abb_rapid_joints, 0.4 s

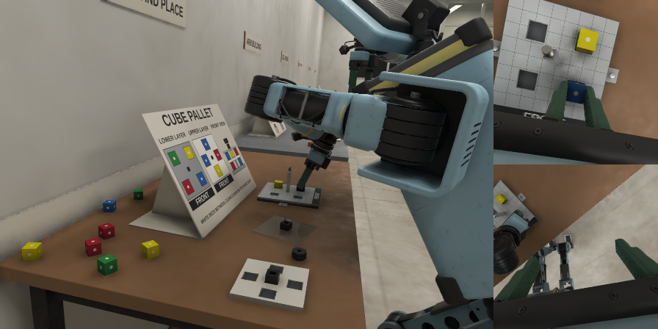R joints 154 58 -81 112 -58 115 -117, 393 -286 331, 0 0 -100, 0 -100 0, 110. L joints 128 -4 -104 97 76 -88 129, 451 -66 37, 33 16 -93, 44 -90 0, 24. Torso joints 330. Base. Camera -92 866 352, 62 -75 -24, -76 -65 5
T_ROB_R: MoveAbsJ [154.1,57.5,-80.8,111.9,-58.0,115.1,-116.8], vmax, fine, tool0;
T_ROB_R: g_MoveTo 110.0;
T_ROB_L: MoveAbsJ [127.7,-4.0,-103.7,97.4,76.5,-88.3,128.8], vmax, fine, tool0;
T_ROB_L: g_MoveTo 24.1;
Set_torso [329.5];
Set_base [0.0,0.0,0.0];

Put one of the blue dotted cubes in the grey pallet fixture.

T_ROB_L: MoveAbsJ [127.2,-4.0,-104.1,97.3,75.9,-88.0,129.0], vmax, fine, tool0;
T_ROB_L: g_MoveTo 34.1;
Set_base [-0.2,0.1,0.0];
